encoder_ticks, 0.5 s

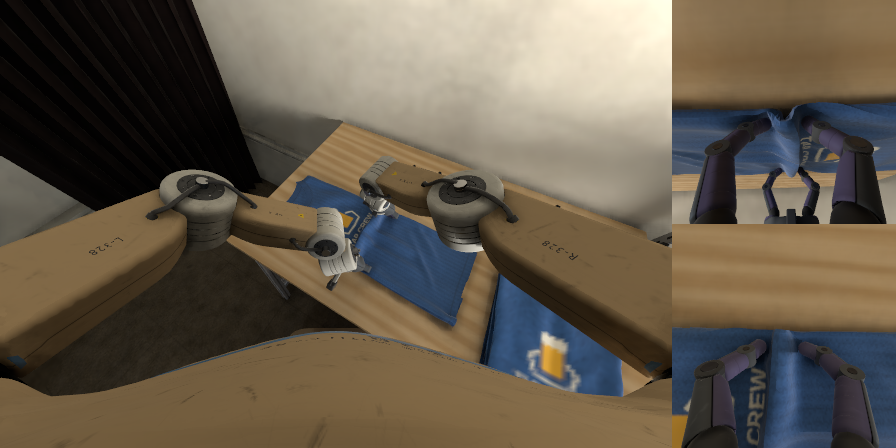R joints 68 -14 -120 23 -53 -16 -103, 540 -158 16, 41 -24 -88, -52 -85 -1, 37, tips 0 -29 144, 0 25 144. L joints 67 -11 -115 74 -48 -37 47, 358 -54 16, 36 -22 -91, 52 85 0, 34, tips 0 28 144, 0 -22 144. Torso joints 591. Base. Head 0 57. Camera 85 0 647, 54 0 -84, 0 -100 0
2818,1892,687,2310,1444,1865,874,37,0,-29,144,0,25,144,2812,1920,745,2892,1507,1630,2585,34,0,28,144,0,-22,144,591,0,0,2048,2048,2700

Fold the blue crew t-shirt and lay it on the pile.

2812,1889,685,2299,1444,1870,868,57,0,-37,146,0,37,147,2809,1920,743,2888,1511,1635,2582,57,0,37,146,0,-38,147,591,0,0,2048,2048,2700
